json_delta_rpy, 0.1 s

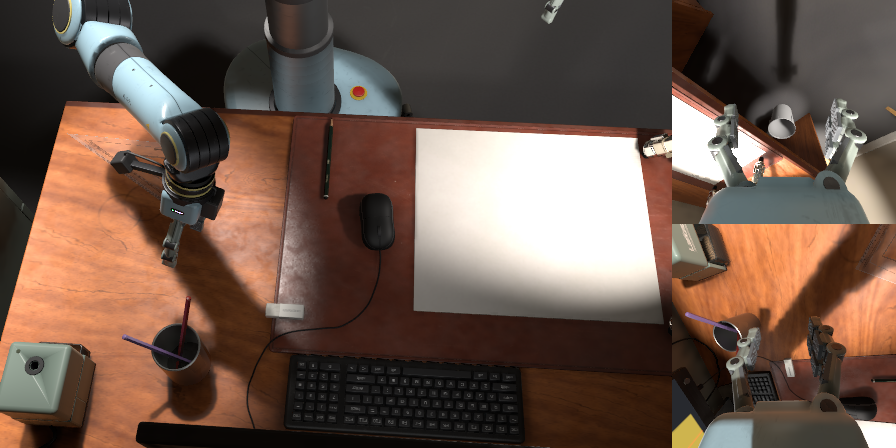R 431 -567 900, -6 -31 -95, -55 80 -23, 61. L 500 241 870, 0 0 -100, 0 100 0, 104. Camera 909 -666 1850, -33 28 -90, 66 75 -1

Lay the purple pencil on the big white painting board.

{"right": {"position": {"x": 7.3, "y": -14.5, "z": 3.2}, "rotation": {"roll": -2.0, "pitch": 1.8, "yaw": 3.5}, "grip": 0.50}}
